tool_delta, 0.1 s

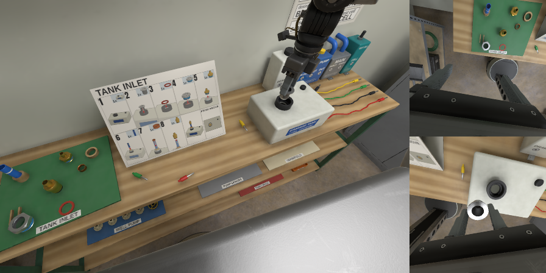R 275 401 479, -1 100 -1, 69 1 72, 45. L -601 264 59, 0 100 0, 95 0 30, 110. Base. Camera 644, 0 82 57, 100 0 0

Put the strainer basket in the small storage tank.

R506552518499500500493 L500500500
